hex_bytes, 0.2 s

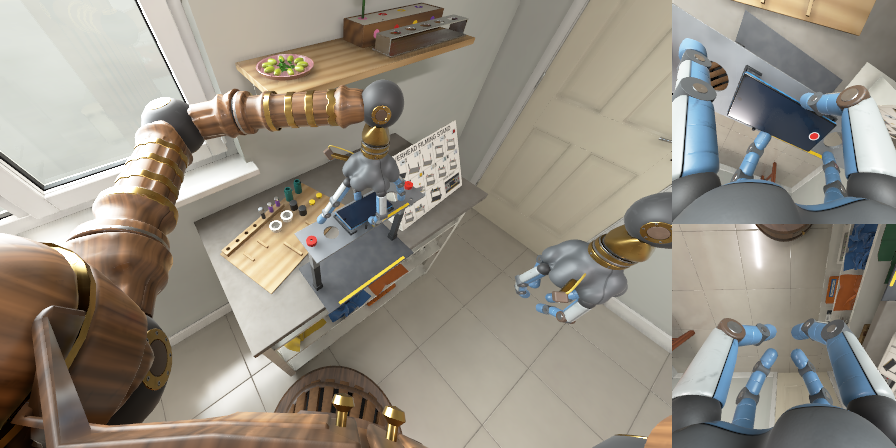R 479 560 221, 0 100 0, 19 0 98, 38, tips 0 -29 179, 28 0 179, 0 29 178, -28 0 179. L 80 507 450, -1 100 -1, -37 0 93, 68, tips 0 44 178, 129 0 171, 0 -43 177, -115 0 177. Base. Camera 809, 0 79 61, 100 0 0

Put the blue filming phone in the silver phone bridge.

800800800800800800CE18008008008008008008008008008008008008028018327F18167FABB2800800800800800800800800800800800800800800800
